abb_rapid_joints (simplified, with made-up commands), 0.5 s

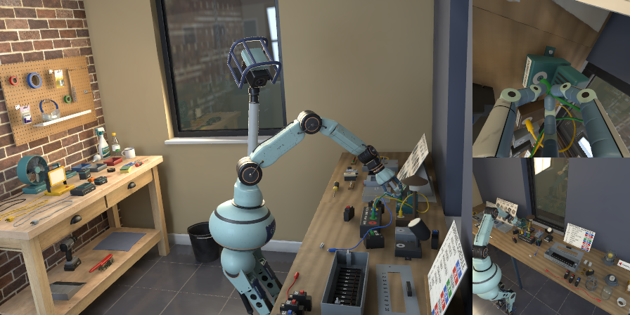R joints -25 44 81 -56 27 84, 668 230 83, 60 -10 -80, 77 -19 60, 8, tips 0 -17 147, 9 2 144, -9 3 144. Torso joints 289. Base. Camera 695 -1974 908, -35 90 -26, 94 34 -10
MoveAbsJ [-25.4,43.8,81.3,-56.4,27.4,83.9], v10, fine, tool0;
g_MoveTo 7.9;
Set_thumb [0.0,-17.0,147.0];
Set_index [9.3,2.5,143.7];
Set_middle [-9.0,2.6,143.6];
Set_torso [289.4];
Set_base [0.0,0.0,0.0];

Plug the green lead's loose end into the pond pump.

MoveAbsJ [-25.2,44.5,81.4,-57.7,26.8,85.3], v20, fine, tool0;
g_MoveTo 0.0;
Set_thumb [0.0,-16.1,146.9];
Set_index [-1.9,0.8,137.9];
Set_middle [1.9,1.1,137.9];
